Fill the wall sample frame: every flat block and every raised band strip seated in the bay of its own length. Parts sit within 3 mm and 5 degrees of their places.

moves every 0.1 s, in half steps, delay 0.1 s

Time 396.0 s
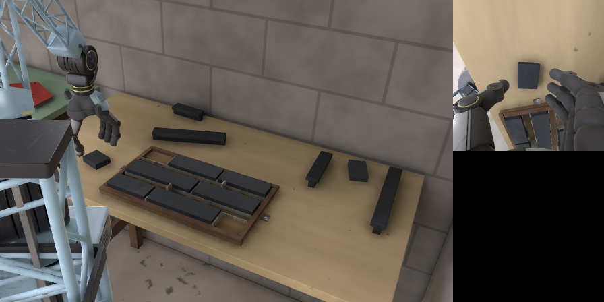C533 R402691553502600502564497577077t500449676i530549678m500549678r470549678e383532480

R500508500
R499504499
hold
hold
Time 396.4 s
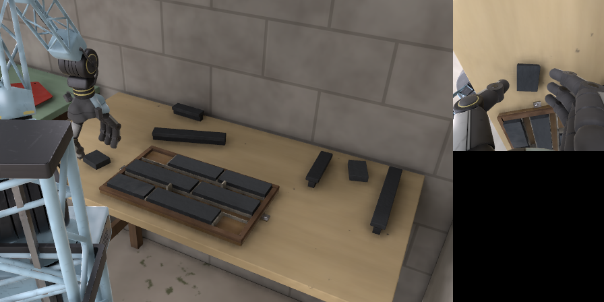C533 R402692553502600502564497577077t500449676i530549678m500549678r470549678e383532481

hold
R500510500t500503500i500496500m500497500r500497500
R501522499t500505500i500495500m500495500r500495500
R501532499i500495500
R500534500t500505500i500495500m500495500r500495500
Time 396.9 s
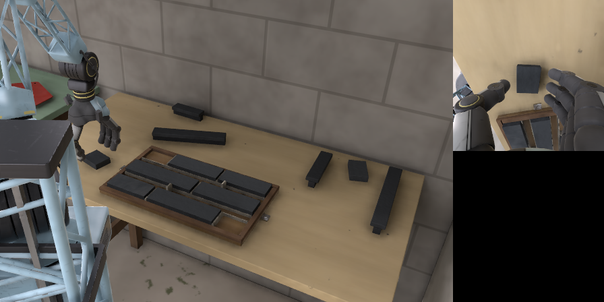C533 R402696552502600502564497577070t500452676i530545678m500545678r470545678e383534484

R500530500t500505500i500495500m500495500r500495500
R500524500t500505500i500495500m500495500r500495500
R501514499t500505500i500495500m500494500r500494500
Rt500505500i500495500m500494500r500494500
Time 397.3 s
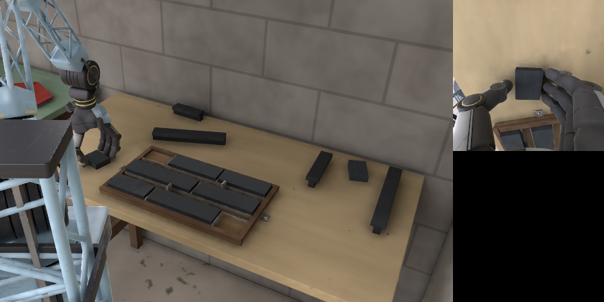C533 R402701552502600502564497577059t500457676i530539678m500539679r470539679e383536488

R500502500t500505500i500495500m500494500r500494500
Rt500505500i500495500m500494500r500494500
Rt500501500i500495500m500499500r500494500
Rt500505499i500498500m500497499r500497499
Rt500515496i500494498m500493498r500493498
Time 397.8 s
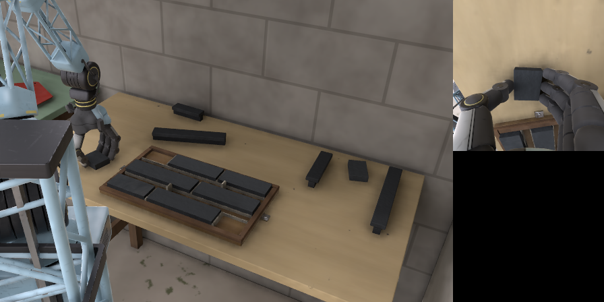C533 R402701552502600502564497577051t500460676i530535678m500534678r470534678e383536488

Rt500525493i500490497m500488497r500489497
Rt500526492i500489497m500487497r500488497
R500490500t500526493i500488498r500487497
R500472500m500486497
R508450494
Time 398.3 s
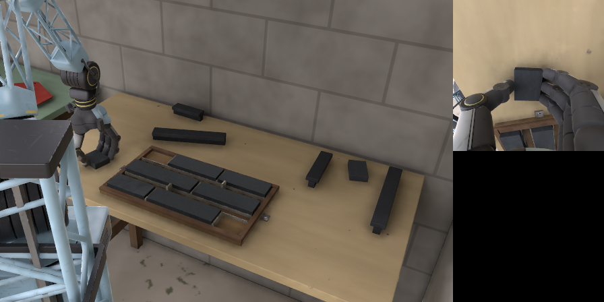C533 R402699552502600502564497577049t500462676i530535678m500534678r470534678e383535486

R522432485500498500500t500525493i500487497
R544432470
R568448451499496501500
R586470441499494501500
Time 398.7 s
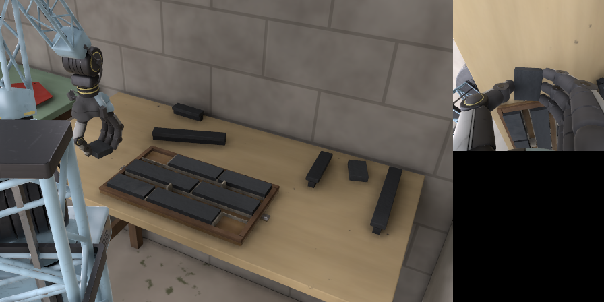C533 R410687547501600503563497578049t500462676i530535678m500534678r470534678e389527475

R595488435499494499500
R595496435499494499500
R593500436499494499500
R595500435500494500500
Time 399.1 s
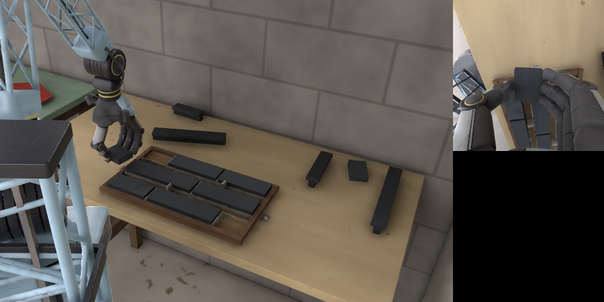C533 R429685534501600502559497580049t500462676i530535678m500534678r470534678e400523469

R595500435500494500500
R595498435499494499500
R595500435499494499500
R593500436500494497500
